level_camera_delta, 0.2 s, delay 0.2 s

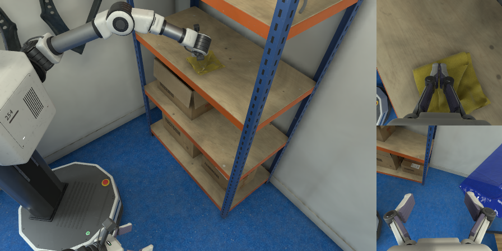R -134 830 243, 70 52 49, 69 -30 -66, 96. L 53 778 1071, -1 72 70, 99 -7 9, 1. Camera 1763, 1 78 63, 100 -1 0

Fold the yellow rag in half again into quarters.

R500500500500500500500 L511483497500509505499
